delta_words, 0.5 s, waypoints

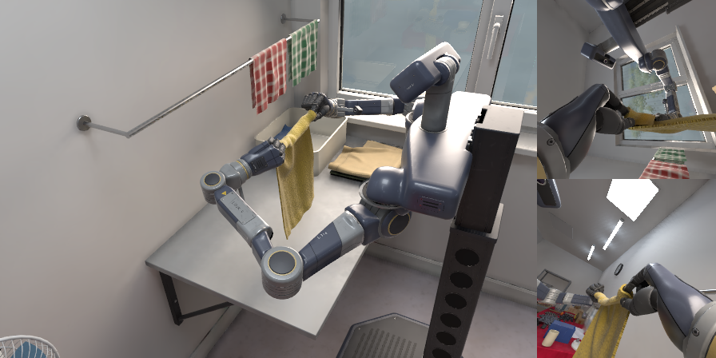R 95 615 1255, -48 21 -85, -18 -97 -14, 0, tips 12 39 124, 17 52 125, 6 45 63, -10 43 56, -22 42 51. L -10 615 1069, 33 7 94, -88 38 28, 0, tips 16 -38 126, 16 -53 126, 7 -45 63, -10 -43 56, -22 -42 51. Base. Camera 1808, -4 56 83, 100 7 0

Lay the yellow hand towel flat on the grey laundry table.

R right 5 down 5 near 2 tipaway 10 tipleft 16t504512496i501490496m500500500r500500500l501499501 L right 4 down 5 near 2 tipaway 15 tipleft 27t500483495i502514495m500500501r500500500l500500500 B500500500
